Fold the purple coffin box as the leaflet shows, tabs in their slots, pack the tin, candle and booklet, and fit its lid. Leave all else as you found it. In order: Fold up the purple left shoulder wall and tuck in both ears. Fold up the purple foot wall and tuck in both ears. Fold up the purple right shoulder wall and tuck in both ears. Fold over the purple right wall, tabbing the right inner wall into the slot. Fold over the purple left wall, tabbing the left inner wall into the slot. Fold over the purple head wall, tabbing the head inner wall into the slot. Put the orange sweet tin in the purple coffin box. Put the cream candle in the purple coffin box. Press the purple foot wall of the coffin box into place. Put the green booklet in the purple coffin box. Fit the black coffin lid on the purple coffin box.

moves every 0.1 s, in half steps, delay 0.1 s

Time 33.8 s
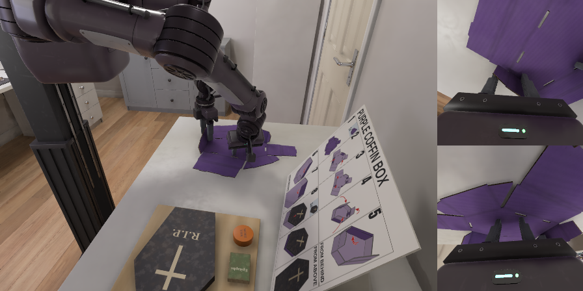C532 R517629440492584553401500485038e486521357 L487628466499600500533500406050e480516526

L513500491500558500500
L513498491498554499500
L511498490498552499500
L509500480501544498500e508506484
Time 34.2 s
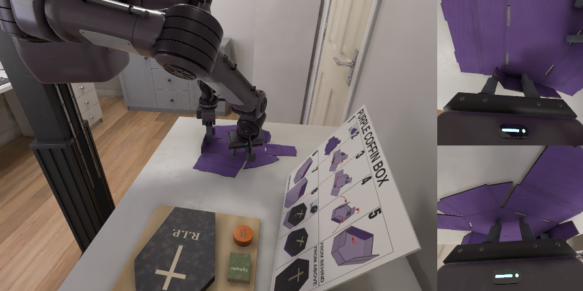C532 R517629440492584553401500485038e486521357 L490628464499600500490500401050e482513522

L507500472501534498500e508514477
L499500469
L494498471500500500500
L491498476498490499500
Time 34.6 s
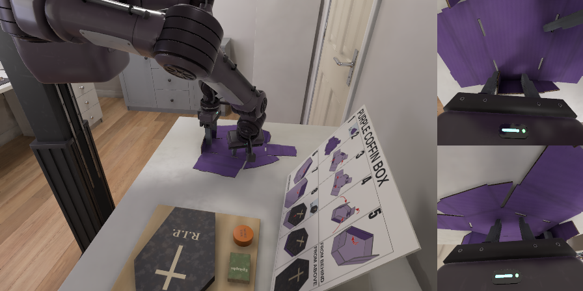C532 R517629440492584553401500485038e486521357 L491628459500600501470501405051e483515518

L493500486498488499500
L499500511499498502500
L505498531499508502500
L504496542500504500500
